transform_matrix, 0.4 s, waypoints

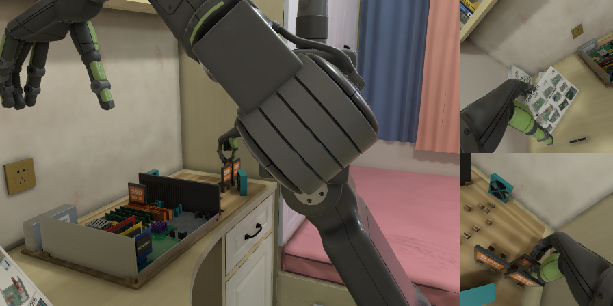R 384 -633 110, 0 1 -100, 98 -18 0, 15, tips 15 32 124, 24 62 125, 7 62 125, -10 40 66, -21 39 60. L 283 428 474, 0 -2 -100, -100 0 0, 96, tips 15 12 123, 21 -106 124, 4 -106 125, -13 -107 122, -28 -104 102. Base. Camera -54 852 531, 27 -93 -25, -96 -28 -1
right matrix: 0.181 0.983 -0.001 0.384 0.983 -0.181 0.007 -0.633 0.006 -0.002 -1.000 0.110; gripper: 0.015; thumb: 0.015 0.032 0.124; index: 0.024 0.062 0.125; middle: 0.007 0.062 0.125; ring: -0.010 0.040 0.066; little: -0.021 0.039 0.060
left matrix: 0.002 -1.000 0.003 0.283 -1.000 -0.002 -0.015 0.428 0.015 -0.003 -1.000 0.474; gripper: 0.096; thumb: 0.015 0.012 0.123; index: 0.021 -0.106 0.124; middle: 0.004 -0.106 0.125; ring: -0.013 -0.107 0.122; little: -0.028 -0.104 0.102
base: 0.000 0.000 0.000

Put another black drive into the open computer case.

right matrix: 0.181 0.983 -0.001 0.383 0.983 -0.181 0.006 -0.635 0.006 -0.002 -1.000 0.110; gripper: 0.002; thumb: 0.015 0.039 0.124; index: 0.024 0.053 0.125; middle: 0.007 0.054 0.125; little: -0.021 0.039 0.059
left matrix: 0.002 -1.000 0.002 0.283 -1.000 -0.002 -0.016 0.427 0.016 -0.002 -1.000 0.474
